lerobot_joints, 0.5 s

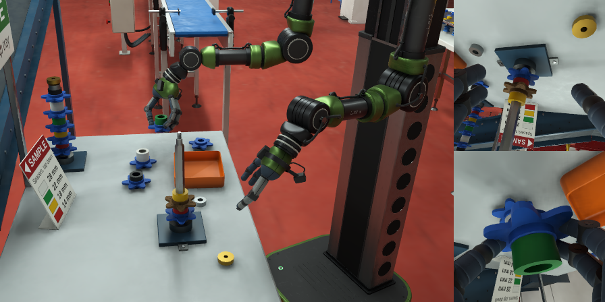R joints 22 -1 91 8 -45 -139, 555 -316 115, 38 43 -82, -62 77 12, 45, tips 0 -31 145, 12 35 147, -12 26 145. L joints 8 -5 103 -3 -53 -123, 555 225 163, 36 -44 -82, 65 75 -12, 83, tips 0 51 145, 12 -50 147, -12 -49 147. Torso joints 740. Base. Camera 1108 1103 809, -44 -77 -46, -88 48 3
{"right_j1.pos": 21.7, "right_j2.pos": -1.3, "right_j3.pos": 90.9, "right_j4.pos": 8.3, "right_j5.pos": -45.0, "right_j6.pos": -139.5, "right_grip.pos": 35, "right_thumb_x.pos": 0.0, "right_thumb_y.pos": -31.2, "right_thumb_z.pos": 145.0, "right_index_x.pos": 11.5, "right_index_y.pos": 34.8, "right_index_z.pos": 146.7, "right_middle_x.pos": -11.5, "right_middle_y.pos": 26.2, "right_middle_z.pos": 145.5, "left_j1.pos": 8.2, "left_j2.pos": -4.8, "left_j3.pos": 102.8, "left_j4.pos": -3.4, "left_j5.pos": -53.2, "left_j6.pos": -123.4, "left_grip.pos": 66, "left_thumb_x.pos": 0.0, "left_thumb_y.pos": 51.0, "left_thumb_z.pos": 145.5, "left_index_x.pos": 11.5, "left_index_y.pos": -49.8, "left_index_z.pos": 147.0, "left_middle_x.pos": -11.5, "left_middle_y.pos": -49.2, "left_middle_z.pos": 147.0, "t1.pos": 740.3, "forward.pos": 0.0, "left.pos": 0.0, "turn_left.pos": 0.0}

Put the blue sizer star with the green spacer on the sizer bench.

{"right_j1.pos": 26.4, "right_j2.pos": 2.3, "right_j3.pos": 73.2, "right_j4.pos": 14.3, "right_j5.pos": -31.9, "right_j6.pos": -147.9, "right_grip.pos": 24, "right_thumb_x.pos": 0.0, "right_thumb_y.pos": -14.9, "right_thumb_z.pos": 141.1, "right_index_x.pos": 11.5, "right_index_y.pos": 17.9, "right_index_z.pos": 143.3, "right_middle_x.pos": -11.5, "right_middle_y.pos": 18.1, "right_middle_z.pos": 143.8, "left_j1.pos": 8.2, "left_j2.pos": -4.8, "left_j3.pos": 102.8, "left_j4.pos": -3.4, "left_j5.pos": -53.2, "left_j6.pos": -123.4, "left_grip.pos": 66, "left_thumb_x.pos": 0.0, "left_thumb_y.pos": 50.7, "left_thumb_z.pos": 145.7, "left_index_x.pos": 11.5, "left_index_y.pos": -50.1, "left_index_z.pos": 147.0, "left_middle_x.pos": -11.5, "left_middle_y.pos": -49.6, "left_middle_z.pos": 147.0, "t1.pos": 740.3, "forward.pos": 0.2, "left.pos": -0.2, "turn_left.pos": 0.0}
